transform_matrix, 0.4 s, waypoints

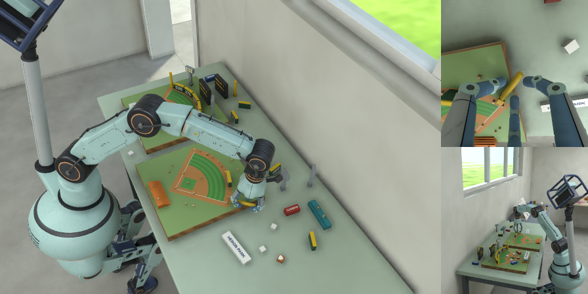R 344 -461 46, -7 9 -99, -79 -61 0, 35, tips 0 -26 146, 22 13 147, -22 13 146. Base. Camera -184 -1012 1154, 41 54 -74, 79 -61 -1
matrix: 0.610 -0.789 -0.074 0.344 -0.784 -0.614 0.092 -0.461 -0.118 0.002 -0.993 0.046; gripper: 0.035; thumb: 0.000 -0.026 0.146; index: 0.022 0.013 0.147; middle: -0.022 0.013 0.146
base: 0.000 0.000 0.000

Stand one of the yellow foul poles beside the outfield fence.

matrix: 0.604 -0.793 -0.074 0.338 -0.788 -0.609 0.093 -0.453 -0.119 0.002 -0.993 0.044; index: 0.022 0.012 0.147; middle: -0.023 0.014 0.147
